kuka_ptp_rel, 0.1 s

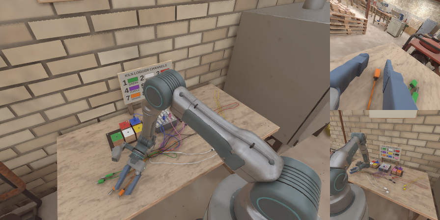R joints -16 65 100 74 71 8, 434 349 48, -41 83 -37, 87 48 11, 41. Torso joints 283. Base. Camera 45 324 760, 66 -40 -64, -54 -84 -3

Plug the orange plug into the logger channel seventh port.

PTP_REL {A1 -0.01, A2 0.80, A3 -0.53, A4 0.09, A5 -0.07, A6 -0.27}
GRIP(21.1)
